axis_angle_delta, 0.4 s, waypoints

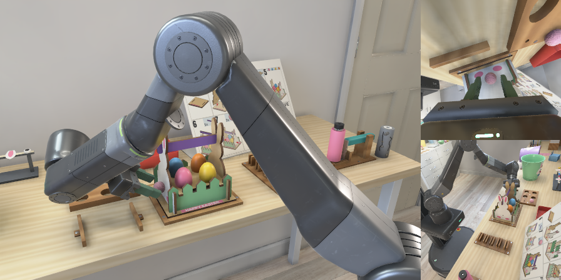R 536 240 840, 17 -76 -62, 96 0 27, 44. Base. Camera -161 417 1269, 83 -39 -40, -43 -90 1

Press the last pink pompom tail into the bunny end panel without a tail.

position: 1.2 2.6 1.5; rotation: 0.58 -0.57 -0.59 19.1
base: 0.0 0.0 0.0
